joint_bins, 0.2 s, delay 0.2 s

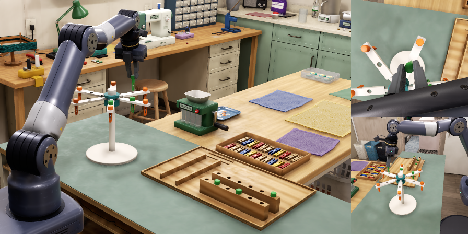R joints -20 49 34 1 82 -5, 667 231 314, 23 11 -97, 43 -90 0, 17. Torso joints 581. Base. Camera -689 -1161 869, 71 61 -35, 66 -75 4

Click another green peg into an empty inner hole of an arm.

128 128 135 128 121 128 17 128 128 128 128
